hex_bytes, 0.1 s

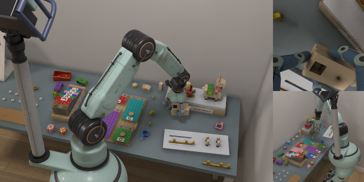R 194 1278 1185, -1 100 7, 100 1 0, 42, tips 0 -24 143, 28 13 145, -29 13 145. Base. Camera 1354, 0 70 72, 100 1 0

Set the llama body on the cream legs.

76285F7CD8057EB5EACF18007F480C80080080080080E80D800800800
